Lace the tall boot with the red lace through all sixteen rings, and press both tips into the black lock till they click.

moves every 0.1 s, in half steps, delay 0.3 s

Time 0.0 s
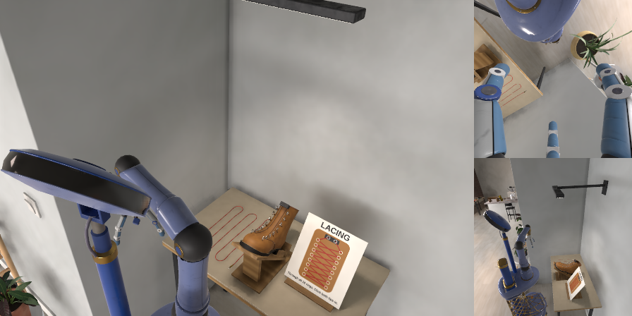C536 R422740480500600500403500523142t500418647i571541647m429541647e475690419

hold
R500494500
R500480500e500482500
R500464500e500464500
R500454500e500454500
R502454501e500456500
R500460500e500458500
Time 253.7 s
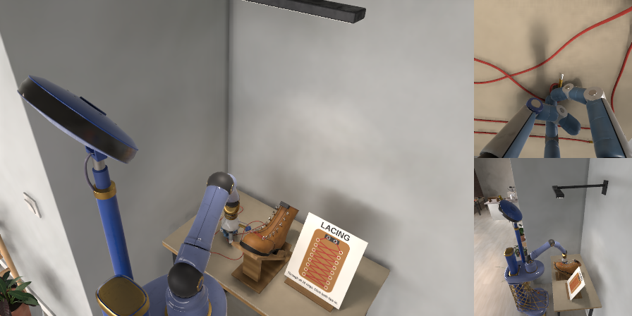C536 R500847570500600500413500450011t500527598i508501632m495500633e489724518

Rt500499500i497500499
Rt500499500
hold
Ri497500498
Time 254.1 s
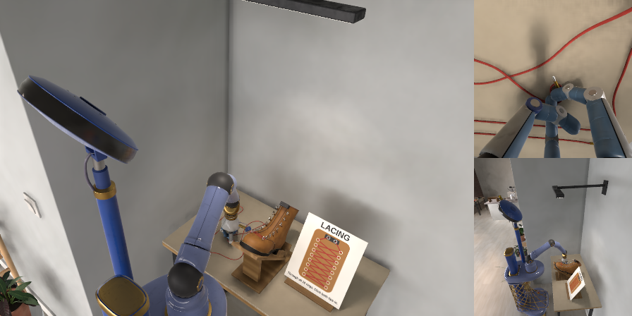C536 R500847570500600500413500450010t500527599i508501632m495500633e489724518

Rt500499500
hold
Ri497500499
Rt500500499
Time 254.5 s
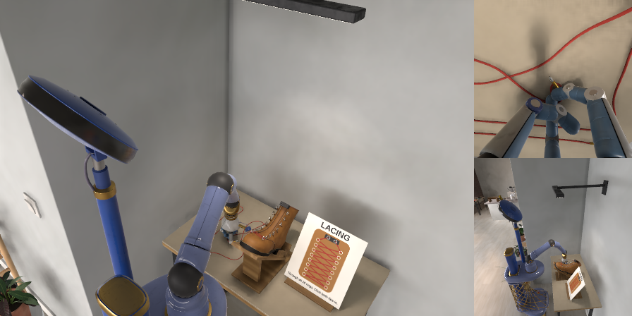C536 R499847570500600500413500450010t500526598i509501633m496500633e489724518

Ri498501500m502501500
Rt500501499i501502502m499502502
hold
Rt500501501i501503502m499502502
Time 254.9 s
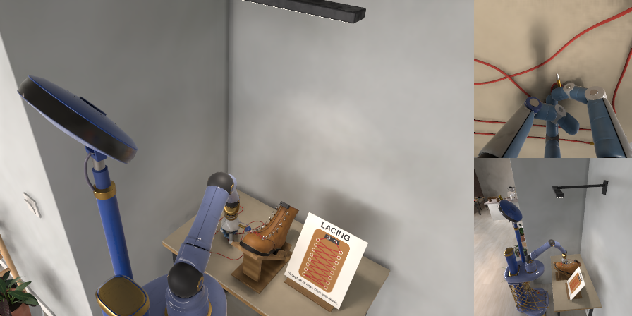C536 R499847570500600500413500450010t500526597i509502633m496501633e489724518

Rm499502501
Ri501503501m498502501
Rt500499500i501502501m498501501
Rt500499500m498501501
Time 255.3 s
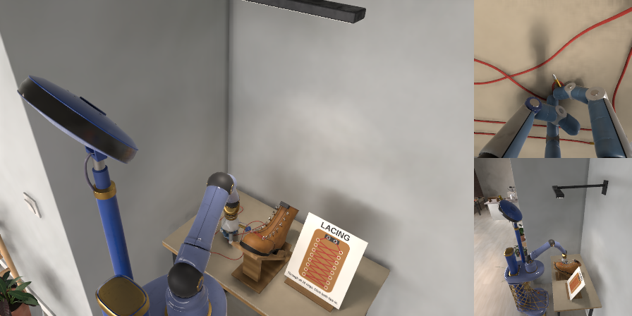C536 R499847570500600500413500450013t500527598i510504635m495503635e489724518

Ri502502501m498501501
Rm498501501
Rt500500499m498501501
Ri502501501m498501501
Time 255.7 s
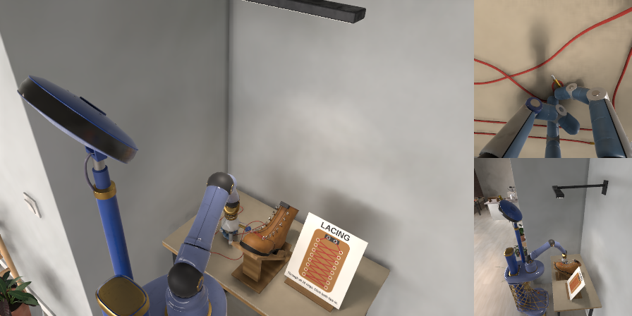C536 R499847570500600500413500450015t500526598i511506636m493504636e489724518

Rm498501501
Rt500501500i502501501m498501501
R500492500t500501501m498501501
R500476500
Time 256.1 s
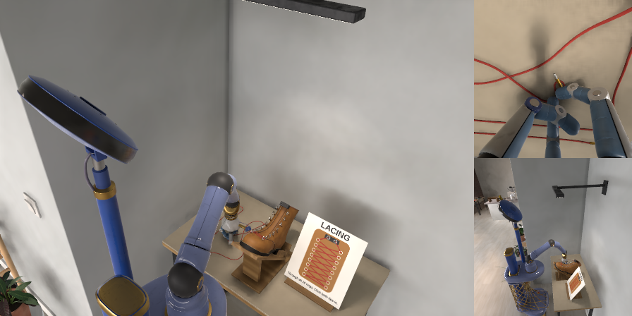C536 R499847570500600500413500450017t500526597i512507636m492505637e489724518

R500466500i502501501m498501501
R500464500t500499500i502501501m498501501
R501476498t500499501i502501501m498501501
R500488500i502501501m498501501
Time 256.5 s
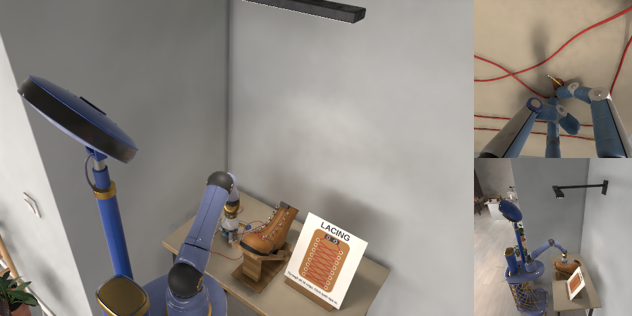C536 R499843570500600501413500450020t500527598i513508637m490506638e489721516

R500498500t500499500i502501501m498501501
Rt500500499i502501501m498501501
Ri502501501m498501501
Rt500501499i502501501m498501501
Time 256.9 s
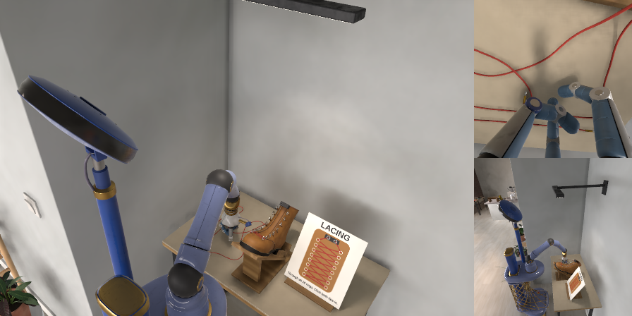C536 R499840570500600500413500450022t500526599i515509638m488507639e489719515

Ri502501501m498501501
Rt500501500i502501501m498501501
Rt500501501i502501501m498501501
Ri502501501m498501501
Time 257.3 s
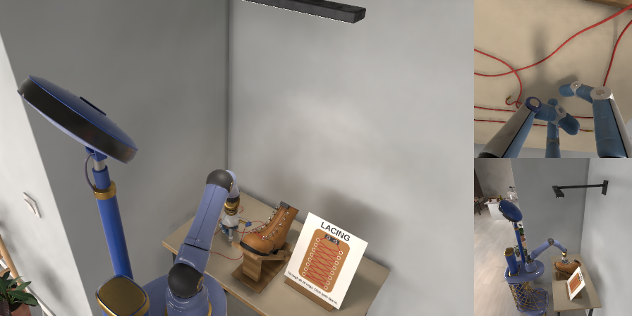C536 R499840570500600500413500450026t500527598i517510639m486508640e489719515

Rt500499501i502501501m498501501
Ri502501501m498501501
Ri502501501m498502501
Ri502501501
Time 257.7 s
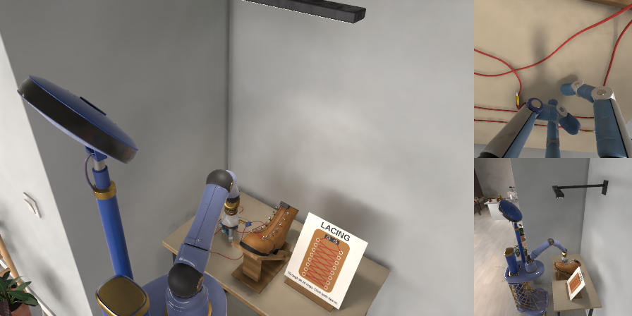C536 R499840570500600500413500450029t500527599i520511640m484509641e489719515

Rt500500499i502501501m498501501
Ri502501501m498501501
Ri502501501m498501501
Rt500501500i502501501m498501501
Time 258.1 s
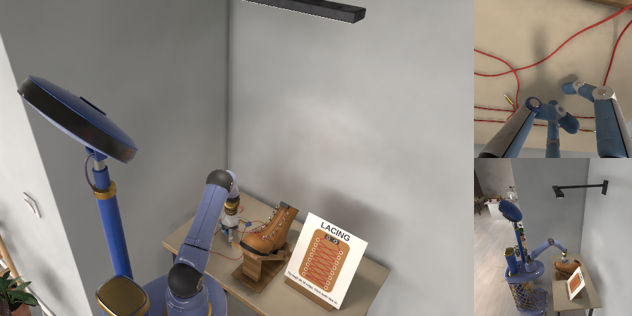C536 R499840570500600500413500450032t500526599i521512641m482510642e489719515

Rt500501501i502501501m498501501
Ri502501501m498501501
Rt500501501i502501501m498501501
Rt500501501i502501501m498501501
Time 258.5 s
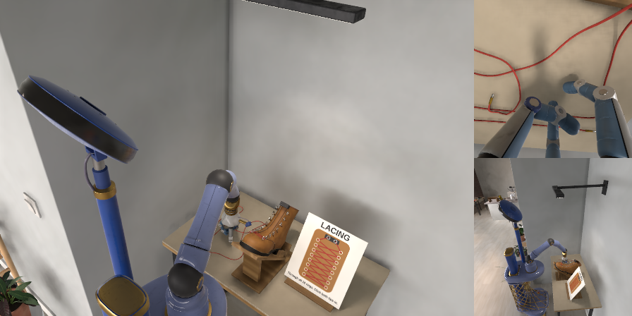C536 R499840570500600500413500450035t500527598i523513642m480511643e489719515

Ri502501501m498501501
Ri502501501m498501501
Ri502501501m498501501
Rt500500501i502501501m498501501
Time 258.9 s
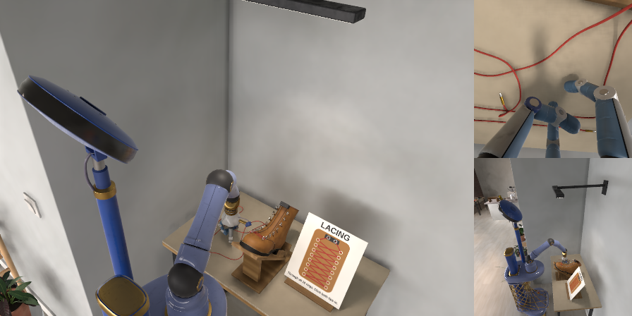C536 R499840570500600500413500450039t500528600i525514643m478513644e489719515

Rt500499500i502501501m498501501
Rt500500501i502501501m498501501
Rt500500501i502501501m498501501
Ri502501501m498501501
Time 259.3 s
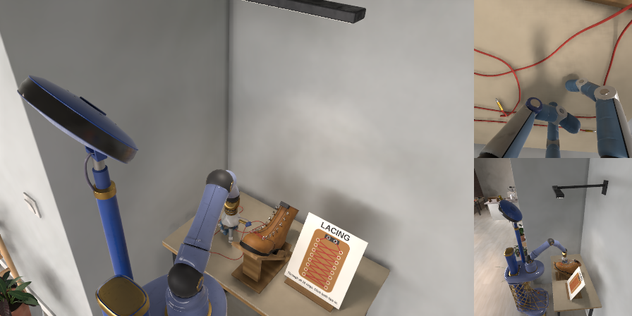C536 R499840570500600500413500450042t500528600i528516645m476514645e489719515

Ri502502501m498501501
Rt500500501i502502501m498501501
Rt500500499i502501501
Rt500499500i503501501
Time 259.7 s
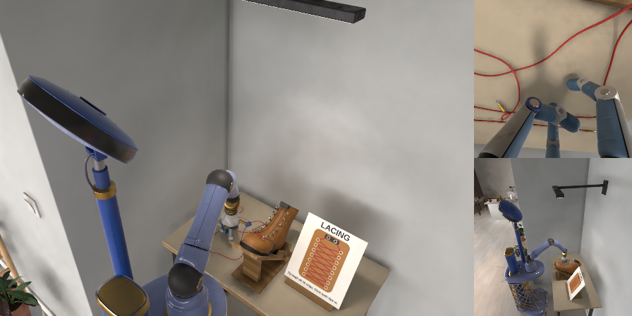C536 R499840570500600500413500450046t500528601i530517646m474515646e489719515

Rt500499500m499501500
Rt500500501
Ri502501500m499501500
Rt500501500m499501500
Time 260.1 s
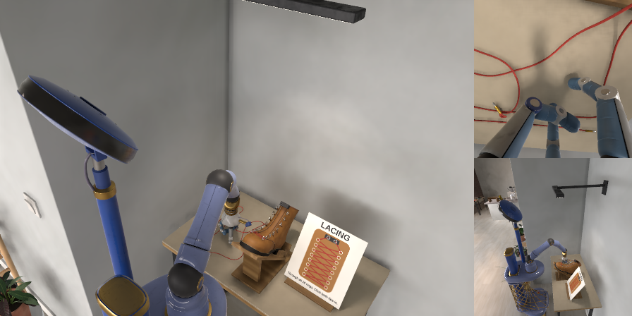C536 R499840570500600500413500450048t500528601i532518647m473516647e489719515

Ri502501500m498501500
Ri502501500
Ri502501500
Ri502501500m498501500
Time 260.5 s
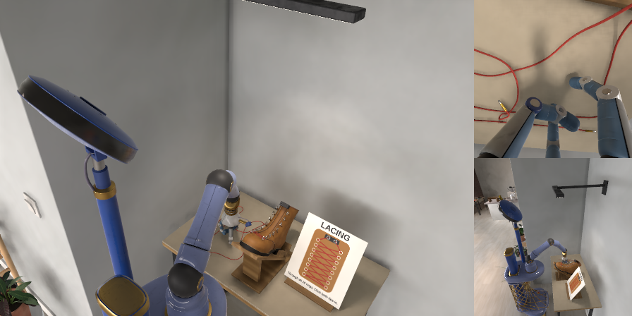C536 R499840570500600500413500450051t500528602i534519647m472517647e489719515

Ri502501500
Rt500500501i502501500
Ri502501500m498501500
Ri502501500
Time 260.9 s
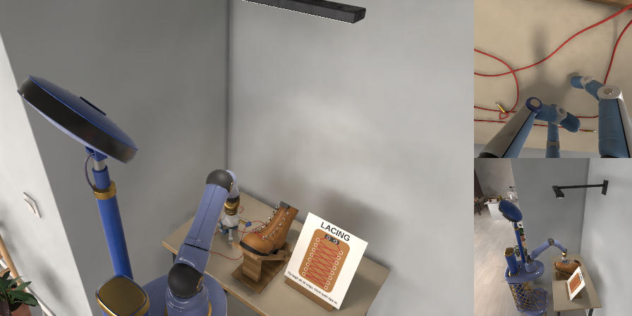C536 R499840570500600500413500450054t500529602i536520647m470518647e489719515

Rt500499500i502501500
Rt500499500m498501500
Ri501501500
Rt500500499i501501500
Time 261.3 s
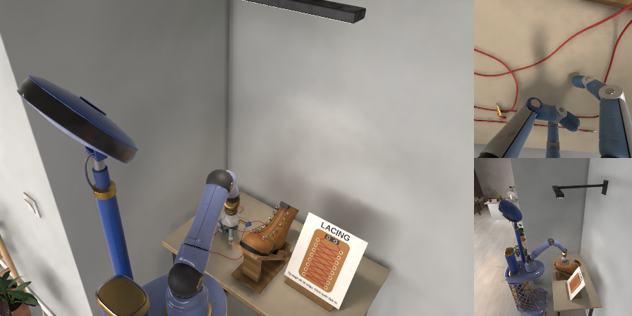C536 R499840570500600500413500450056t500529602i537521647m468519647e489719515

Rt500501500m498501500
hold
hold
Rt500499500m498501500
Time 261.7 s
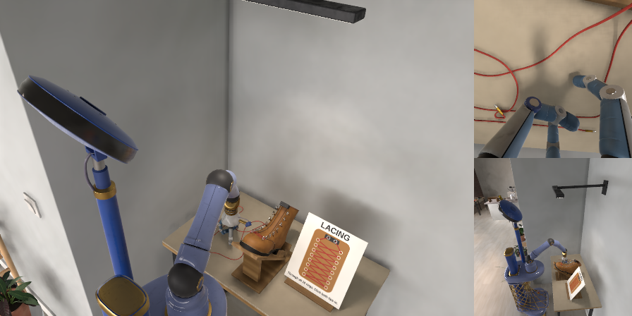C536 R499840570500600500413500450058t500528602i538522647m467519647e489719515

hold
hold
Rt500500499m498501500
Rt500501500
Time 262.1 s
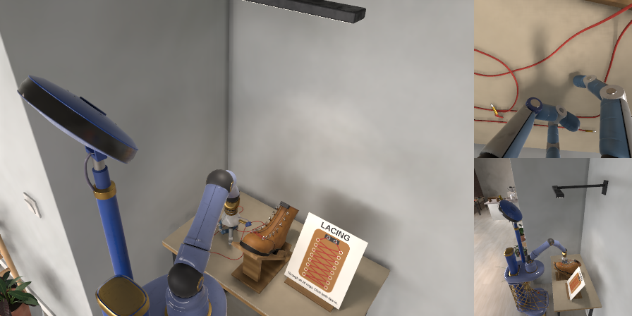C536 R499840570500600500413500450059t500528602i539522647m465520647e489719515

Rt500501500
Rm498501500
hold
Rt500499500
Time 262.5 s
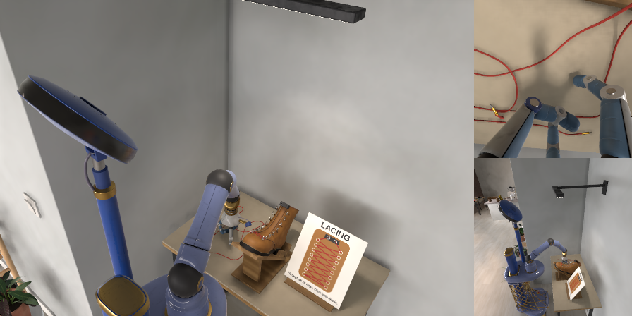C536 R499840570500600500413500450061t500528602i539522647m463521647e489719515

Rm499501500
hold
Rt500501500
Rt500501500m499500500
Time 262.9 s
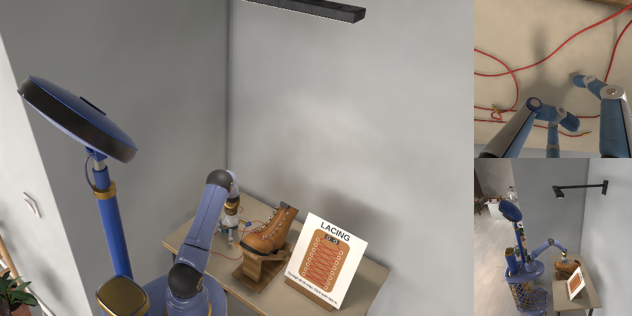C536 R499840570500600500413500450062t500528602i539522647m462522647e489719515

hold
hold
Rt500499500
hold
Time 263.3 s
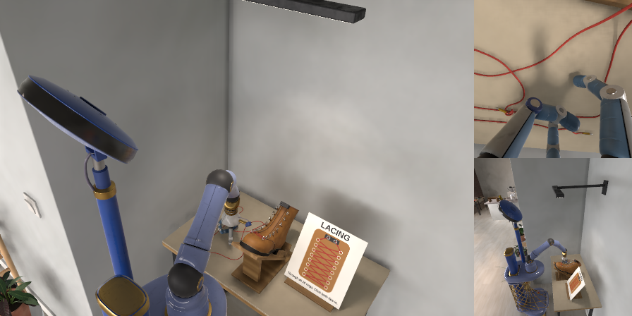C536 R499840570500600500413500450062t500529602i539522647m461522647e489719515

hold
Rt500500501
Rt500501500
hold
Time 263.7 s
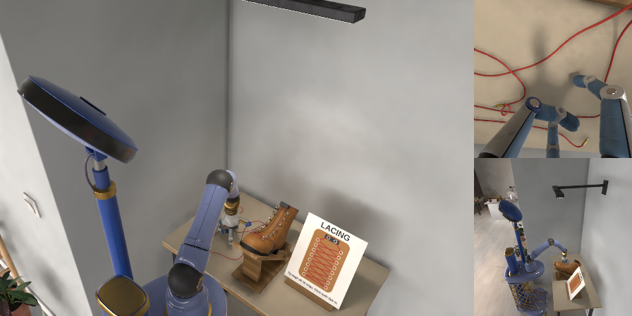C536 R499840570500600500413500450062t500528602i539522647m461522647e489719515

Rt500500499
Rt500499500
hold
hold
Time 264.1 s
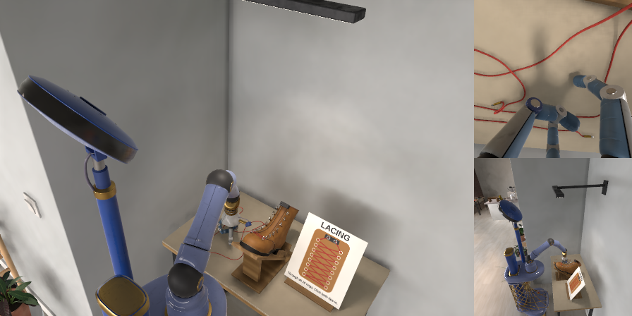C536 R499840570500600500413500450062t500529602i539522647m461522647e489719515

Rt500501500
hold
hold
Rt500499500
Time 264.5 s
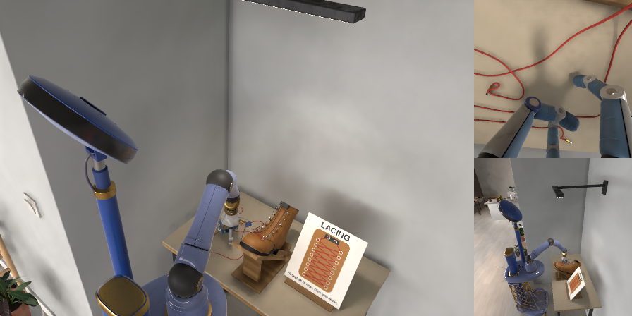C536 R499840570500600500413500450062t500528602i539522647m461522647e489719515

Rt500499500
hold
hold
Rt500501500
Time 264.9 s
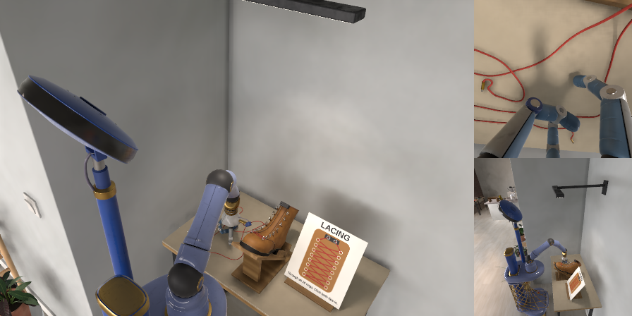C536 R499840570500600500413500450062t500528602i539522647m461522647e489719515

hold
hold
hold
Rt500499500
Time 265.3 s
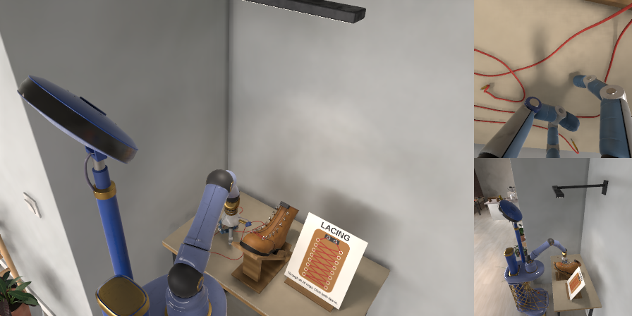C536 R499840570500600500413500450062t500528602i539522647m461522647e489719515

hold
hold
Rt500501500
Rt500501500
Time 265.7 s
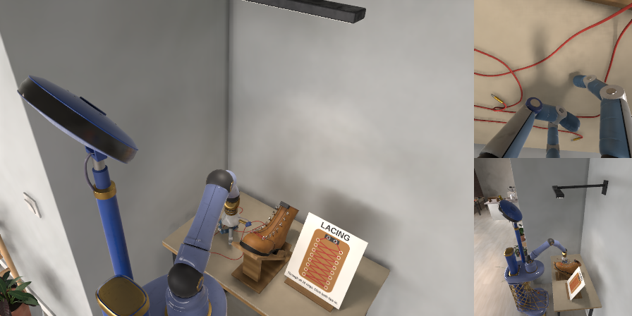C536 R499840570500600500413500450062t500528602i539522647m461522647e489719515

hold
Rt500499500
hold
hold
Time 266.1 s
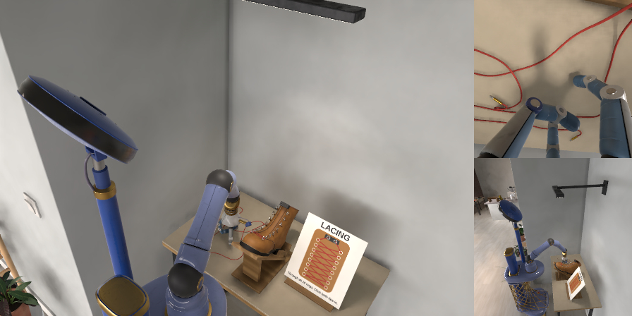C536 R499840570500600500413500450063t500529602i539522647m461522647e489719515

hold
Rt500501500
hold
hold
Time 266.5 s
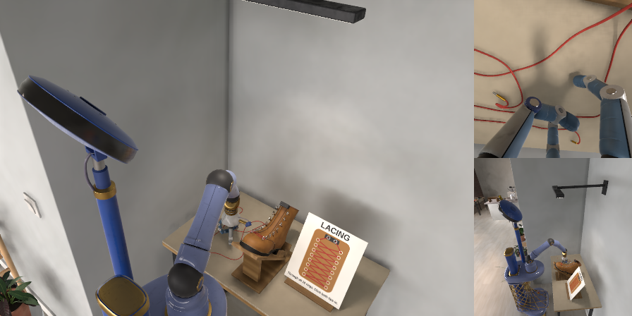C536 R499840570500600500413500450062t500528602i539522647m461522647e489719515

hold
Rt500499500
hold
hold
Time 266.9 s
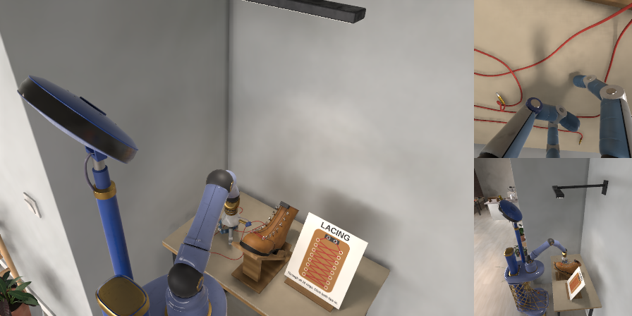C536 R499840570500600500413500450063t500529602i539522647m461522647e489719515

Rt500501500
Rt500501500
hold
hold
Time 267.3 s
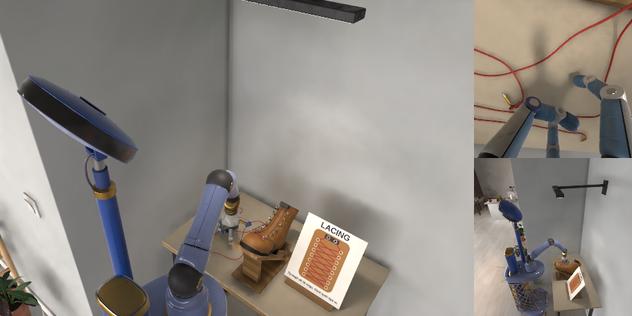C536 R499840570500600500413500450062t500528602i539522647m461522647e489719515

Rt500499500
hold
hold
hold
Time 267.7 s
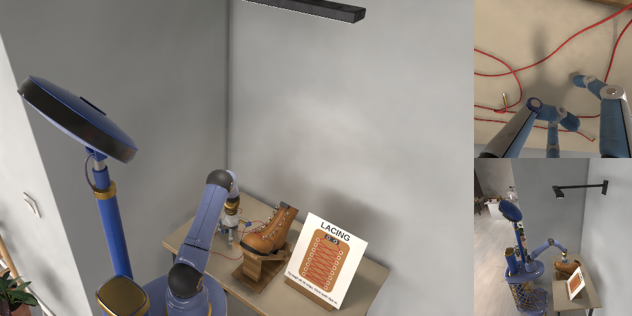C536 R499840570500600500413500450062t500528602i539522647m461522647e489719515

Rt500501500
hold
Rt500500499
Rt500499500
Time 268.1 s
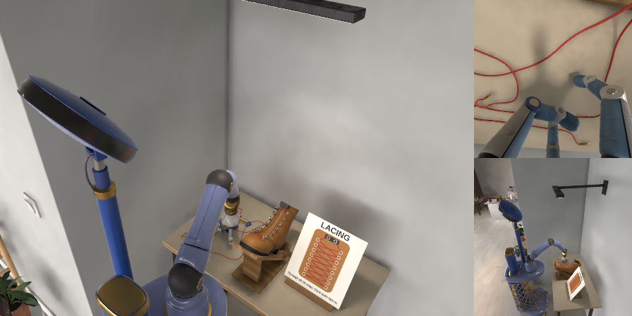C536 R499840570500600500413500450062t500528602i539522647m461522647e489719515

hold
Rt500501500
Rt500501500
hold
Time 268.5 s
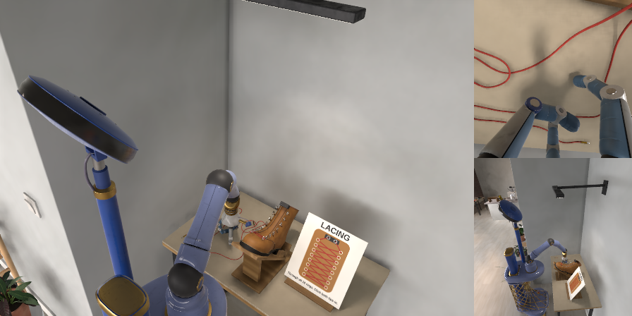C536 R499840570500600500413500450062t500528602i539522647m461522647e489719515

hold
Rt500499500
hold
hold
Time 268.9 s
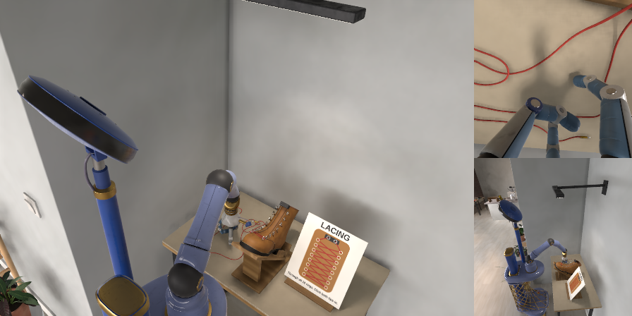C536 R499840570500600500413500450063t500529602i539522647m461522647e489719515

hold
Rt500501501
Rt500501500
hold
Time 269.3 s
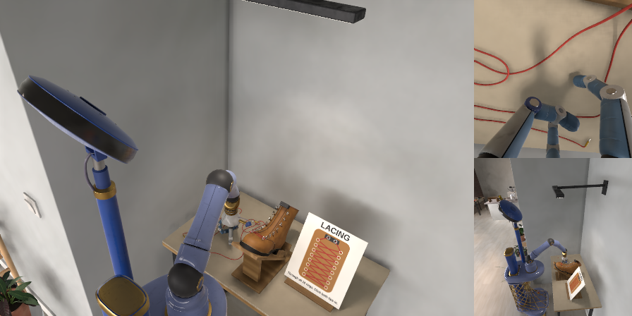C536 R499840570500600500413500450062t500528602i539522647m461522647e489719515

hold
Rt500499500
hold
hold
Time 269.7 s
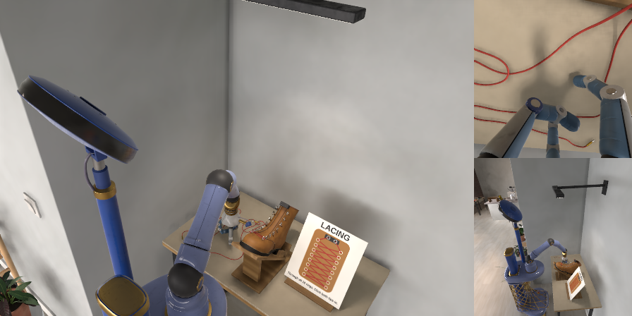C536 R499840570500600500413500450063t500529602i539522647m461522647e489719515

Rt500501500
Rt500501500
hold
Rt500499500
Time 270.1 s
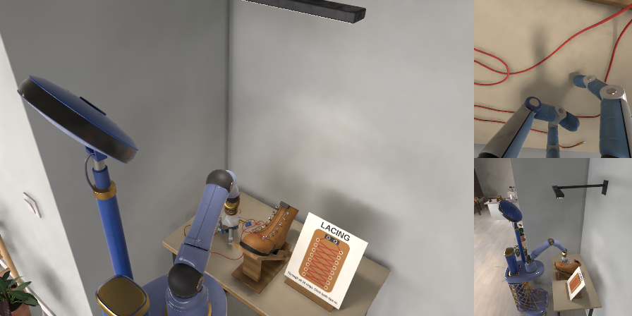C536 R499840570500600500413500450062t500528602i539522647m461522647e489719515

hold
hold
hold
Rt500501500
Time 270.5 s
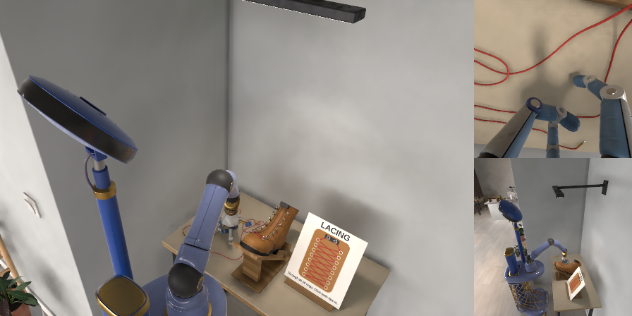C536 R499840570500600500413500450062t500528602i539522647m461522647e489719515

hold
hold
hold
Rt500499500
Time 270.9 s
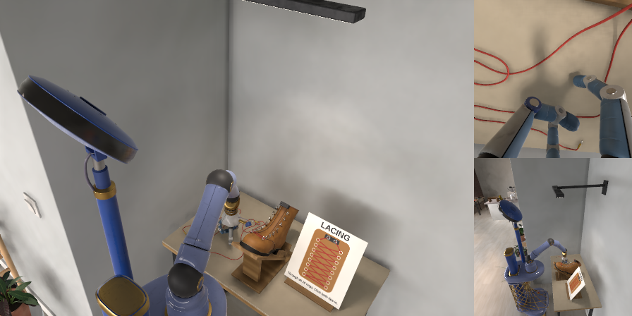C536 R499840570500600500413500450062t500528602i539522647m461522647e489719515

hold
hold
Rt500501500
Rt500501500
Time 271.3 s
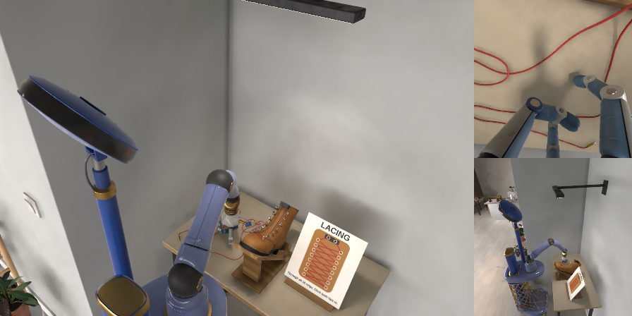C536 R499840570500600500413500450062t500528602i539522647m461522647e489719515

hold
hold
Rt500499500
hold
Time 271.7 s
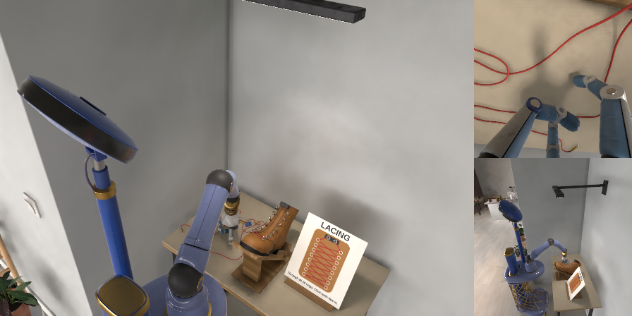C536 R499840570500600500413500450063t500529602i539522647m461522647e489719515

hold
hold
Rt500501500
hold
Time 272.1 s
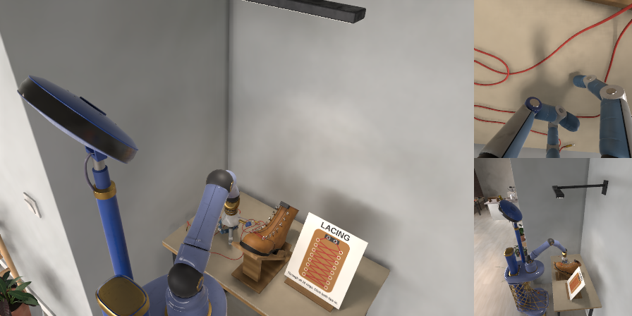C536 R499840570500600500413500450062t500528602i539522647m461522647e489719515

Rt500500499
Rt500499500
hold
Rt500501500
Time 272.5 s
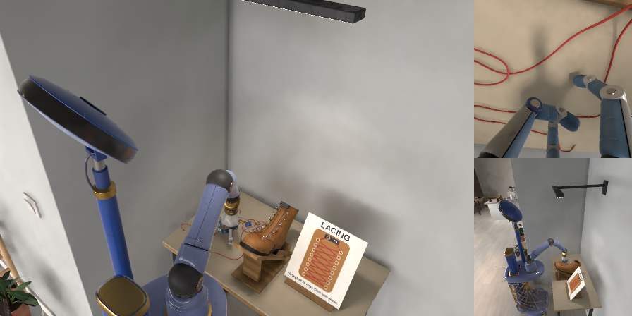C536 R499840570500600500413500450062t500528602i539522647m461522647e489719515

Rt500501500
hold
hold
Rt500499500
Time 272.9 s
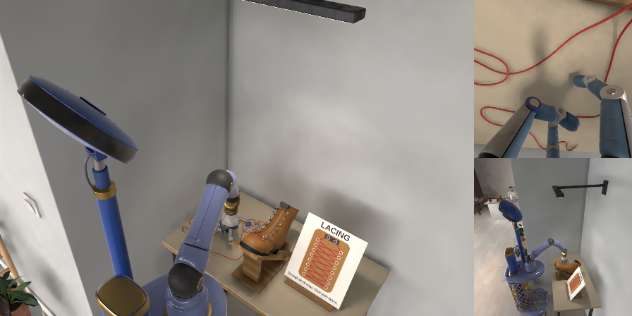C536 R499840570500600500413500450062t500529602i539522647m461522647e489719515

hold
hold
hold
Rt500501500
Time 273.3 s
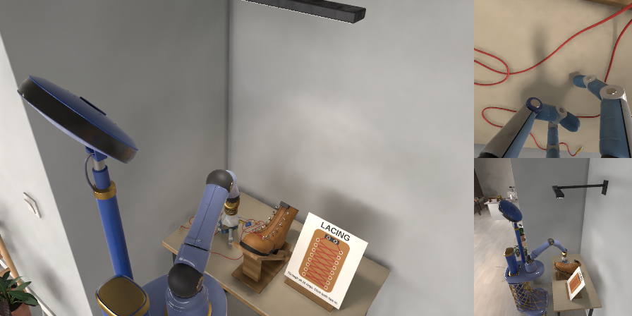C536 R499840570500600500413500450062t500528602i539522647m461522647e489719515

hold
hold
Rt500499500
hold
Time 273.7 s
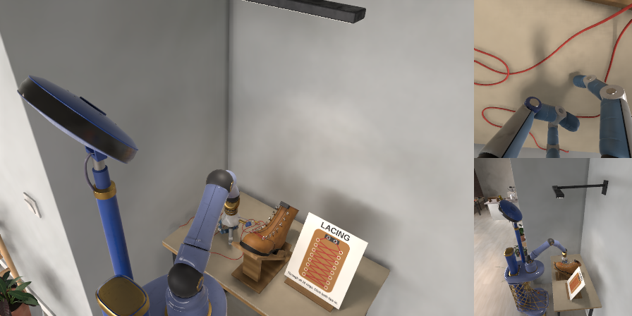C536 R499840570500600500413500450062t500528602i539522647m461522647e489719515

hold
hold
Rt500501500
hold
